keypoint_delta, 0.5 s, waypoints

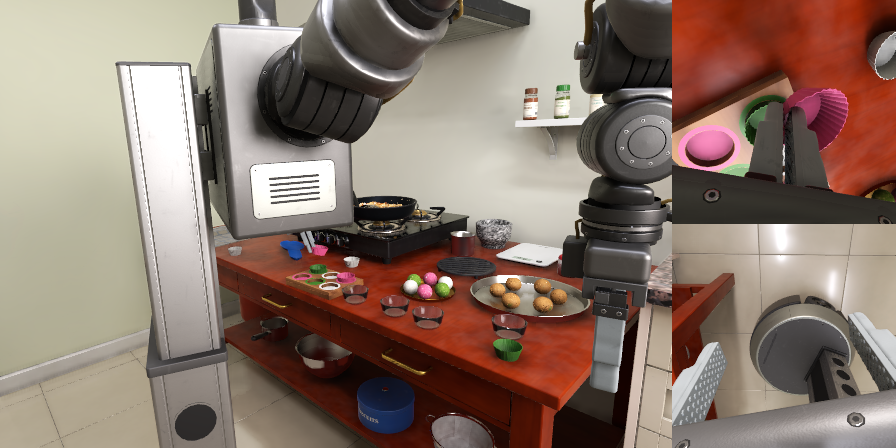R 263 227 387, 0 100 1, -56 1 -83, 92. L -94 362 1304, 30 95 6, 94 -30 16, 4. Base. Camera 451, -1 21 98, 100 4 0

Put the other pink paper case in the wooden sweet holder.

R500500500 L460504433490506474480505487 B500500500
